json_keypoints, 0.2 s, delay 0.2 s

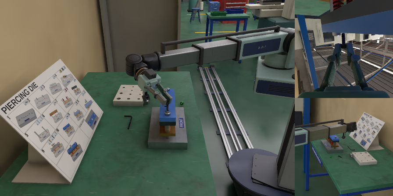R 432 675 170, -80 52 -29, -54 -84 0, 12. Base. Camera 175 1352 556, 39 -80 -46, -91 -42 -4
{"arm": {"points": [528.2, 613.0, 204.5, 440.3, 688.7, 169.8, 423.0, 661.9, 169.8]}, "base": [0.0, 0.0, 0.000]}

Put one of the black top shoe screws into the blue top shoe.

{"arm": {"points": [528.5, 613.6, 194.1, 439.0, 686.6, 158.9, 424.6, 664.0, 158.9]}}
